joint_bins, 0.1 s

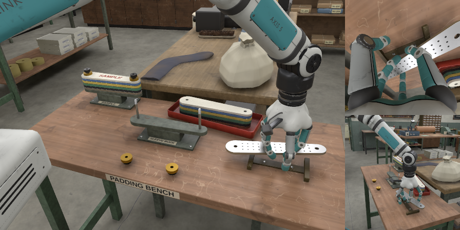R joints 53 64 67 0 49 -51, 465 -530 853, 0 0 -100, 100 -2 0, 101, tips 0 -55 147, 23 -8 152, 35 50 149, -34 48 149, -9 -7 148. Torso joints 753. Base. Camera -136 -369 1333, 83 17 -53, 16 -99 -6

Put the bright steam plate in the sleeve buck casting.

128 125 128 129 132 127 139 128 128 128 128 128 128 128 128 128 128 128 128 128 128 128 128 128 128 128
